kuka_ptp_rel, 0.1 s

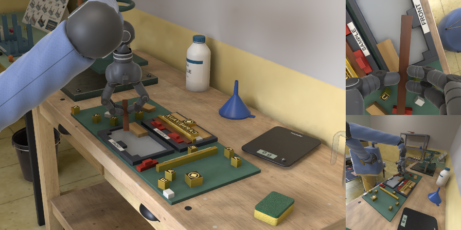R joints -11 129 23 118 -76 36 12, 578 -482 957, 2 1 -100, -54 84 -1, 11, tips 0 -18 159, 15 16 160, -15 15 161. Torso joints 399. Base. Camera -680 -1281 1626, 81 41 -42, 45 -89 1

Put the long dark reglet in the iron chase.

PTP_REL {A1 3.33, A2 -1.82, A3 -2.48, A4 1.50, A5 -1.36, A6 -0.72, A7 -6.84}
GRIP(0.0)
